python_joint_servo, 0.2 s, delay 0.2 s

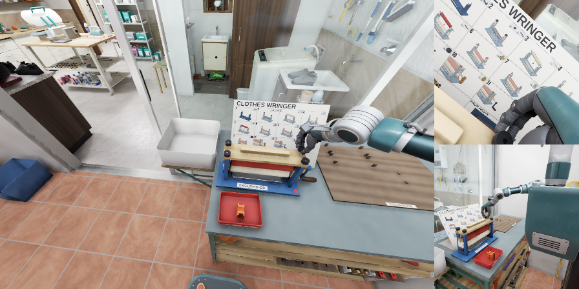R joints 116 65 -122 110 70 -50 48, 563 -254 200, 0 0 -100, 100 10 0, 17, tips 15 31 124, 24 62 125, 6 64 125, -11 42 56, -22 41 51. Torso joints 781. Base. Camera 134 7 623, 69 10 -72, 14 -99 0
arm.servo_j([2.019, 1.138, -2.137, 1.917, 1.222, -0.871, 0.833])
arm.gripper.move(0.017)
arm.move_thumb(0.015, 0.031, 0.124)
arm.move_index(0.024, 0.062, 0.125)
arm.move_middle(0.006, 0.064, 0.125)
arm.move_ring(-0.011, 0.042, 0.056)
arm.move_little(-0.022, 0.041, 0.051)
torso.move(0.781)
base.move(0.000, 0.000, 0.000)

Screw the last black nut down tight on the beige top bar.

arm.servo_j([1.871, 0.954, -1.967, 1.918, 1.030, -1.452, 1.758])
arm.gripper.move(0.002)
arm.move_thumb(0.016, 0.044, 0.120)
arm.move_index(0.022, 0.054, 0.123)
arm.move_middle(0.006, 0.058, 0.122)
arm.move_little(-0.021, 0.041, 0.052)
